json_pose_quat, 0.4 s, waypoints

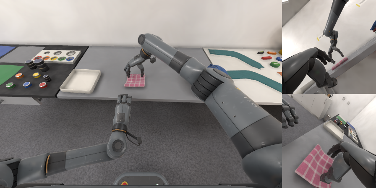R 680 37 825, 0 -1 -100, 5 100 -1, 67, tips 16 5 124, 27 88 125, 6 88 124, -16 89 121. L 469 67 802, 83 -4 -55, -55 3 -83, 58, tips 17 -10 124, 27 -84 125, 6 -85 125, -16 -86 121. Base. Head 0 50. Camera 127 0 1295, 64 0 -77, 0 -100 0
{"right": {"position": [0.680, 0.037, 0.825], "rotation": [0.001, -0.024, -1.000, 0.007], "gripper": 0.067, "thumb": [0.016, 0.005, 0.124], "index": [0.027, 0.088, 0.125], "middle": [0.006, 0.088, 0.124], "ring": [-0.016, 0.089, 0.121]}, "left": {"position": [0.469, 0.067, 0.802], "rotation": [0.327, -0.606, 0.638, -0.343], "gripper": 0.058, "thumb": [0.017, -0.010, 0.124], "index": [0.027, -0.084, 0.125], "middle": [0.006, -0.085, 0.125], "ring": [-0.016, -0.086, 0.121]}, "base": [0.000, 0.000, 0.000], "head": [0.001, 0.873]}

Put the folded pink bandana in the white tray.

{"right": {"position": [0.680, 0.036, 0.819], "rotation": [0.002, -0.018, -1.000, 0.007], "middle": [0.006, 0.089, 0.124], "ring": [-0.016, 0.088, 0.121]}, "left": {"position": [0.465, 0.058, 0.792], "rotation": [0.342, -0.605, 0.627, -0.351], "gripper": 0.060, "thumb": [0.017, -0.009, 0.124], "index": [0.027, -0.085, 0.125], "middle": [0.006, -0.084, 0.124]}, "head": [0.001, 0.871]}
